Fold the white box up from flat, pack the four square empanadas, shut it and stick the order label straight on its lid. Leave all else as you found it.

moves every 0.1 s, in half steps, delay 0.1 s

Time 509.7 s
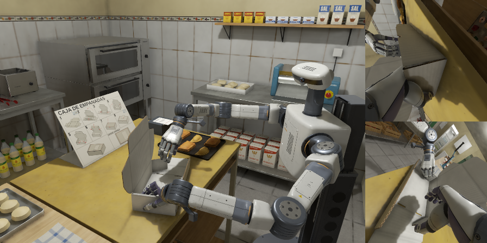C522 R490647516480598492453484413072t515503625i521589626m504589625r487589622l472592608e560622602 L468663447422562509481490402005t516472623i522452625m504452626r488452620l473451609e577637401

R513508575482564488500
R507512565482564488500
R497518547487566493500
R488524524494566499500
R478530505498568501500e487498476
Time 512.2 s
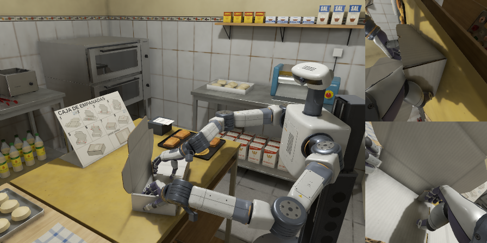C522 R480661494475597505405475519067t515507625i521588626m504587625r487589622l472592608e555625561 L468663447422562509481490402005t517472623i522452625m504453626r488452620l473451609e577637401

hold
Rm500503500
Rm500503500
hold
R492508498
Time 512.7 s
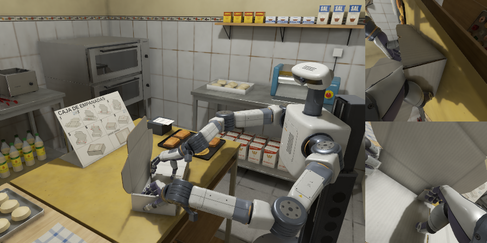C522 R480661494475597504405474519070t515505624i521589625m504589625r487589622l472592608e555625561 L468663447422562509481490402005t517472623i522452625m504453626r488452620l473451609e577637401

R490508498
hold
hold
R500504500
R520504509
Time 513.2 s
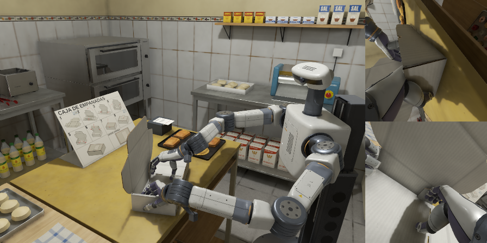C522 R479662494475597504405474519070t515505624i521589625m504590625r487589622l472592608e556625561 L468663447422562509481490402005t517472623i522452625m504453626r488452620l473451609e577637401

R540504520
R546504532
R540504540m500499500
R527504550e498498559
R517504558e501494564
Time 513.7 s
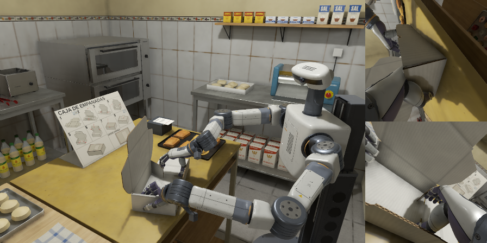C522 R490662503474597504405474519070t515505624i521589625m504590625r487589622l472592608e555627575 L468663447422561509481490402005t516472623i522452625m504453626r488452620l473451609e577637401

R518502570502496499500t500499500m500499500
R521500583502490500500
R525500594500484502500
R531502594500482502500t500499500e535500621
R550504567500482500500
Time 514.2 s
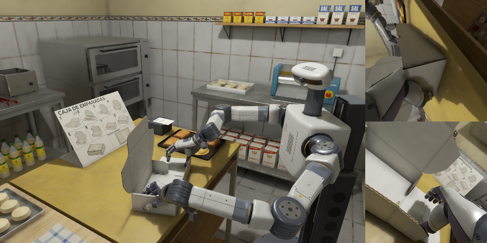C522 R497661526472596502404472509070t515504624i521589625m504590625r487589622l472592608e560627602 L469663447422562509481490402005t516472623i522452625m504453626r488452620l473451609e577638401

R571504531502484500500
R588506502501486502500
R597508488500486502500
R597508480500486502500e507504512
R587508471502488500500e497500495
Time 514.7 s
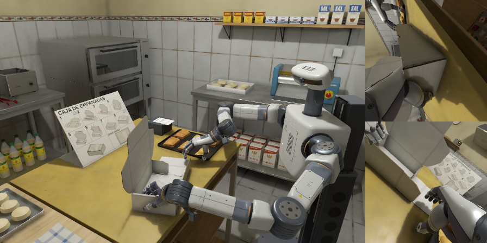C522 R523662528469595498405469495070t515504624i521589625m504590625r487589622l472592608e565629614 L469663447422562509480490402005t516472623i522452625m504453626r488452620l473451609e577638401

R550508454502492500500e484504465
R506508440500498498500e474504446
R471504450500506498500
R450498469500512500500
R440500486500512502500
